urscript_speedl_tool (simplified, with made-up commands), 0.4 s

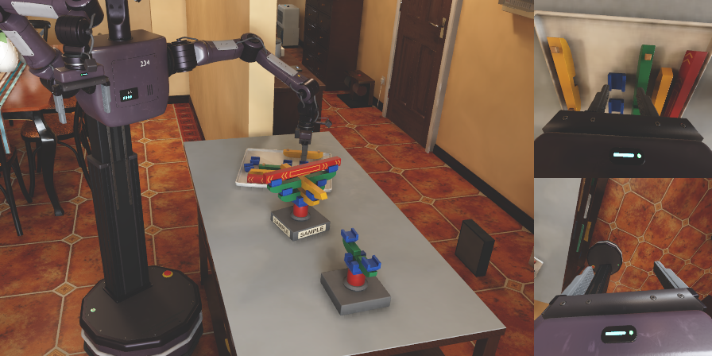R -454 480 1261, 0 100 0, -73 0 -68, 110. L 177 904 1948, -1 100 0, -13 0 -99, 49. Base. Camera 977, 1 46 89, 100 -2 0

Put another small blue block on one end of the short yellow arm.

right: speedl(in_tool([0.000, 0.000, 0.000, 0.00, 0.00, 0.00]), a=5)
right: rq_move(0)
left: speedl(in_tool([-0.002, -0.035, 0.024, 0.00, 0.01, -0.04]), a=5)
left: rq_move(142)
set_base([0.000, 0.000, 0.000])
